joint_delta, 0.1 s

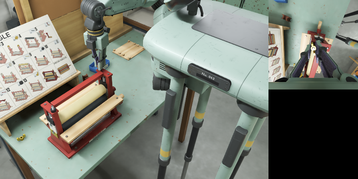R joints 54 121 -55 126 -45 95 162, 485 129 273, 0 0 -100, -98 -21 0, 13. Torso joints 619. Base. Camera -205 701 928, 48 -56 -67, -76 -65 0

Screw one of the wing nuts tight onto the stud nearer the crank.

R500500500500500500500531 B500500500
